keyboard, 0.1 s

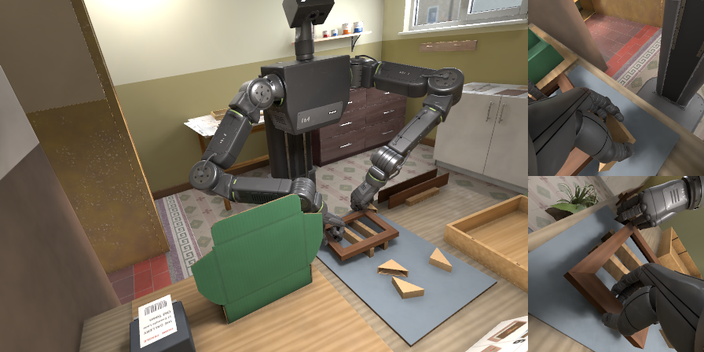R 132 569 679, -4 99 -16, 92 10 37, 18, tips 12 24 104, 19 55 105, 5 55 105, -9 36 47, -18 35 43. L 280 554 829, 26 92 30, 95 -30 9, 30, tips 14 -16 105, 20 -59 105, 5 -57 105, -8 -34 53, -18 -33 48. Base. Camera 1442, -6 43 90, 99 13 0

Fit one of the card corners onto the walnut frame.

R> x15 L> f1 k2 j1 x16 little 0 -1 -1
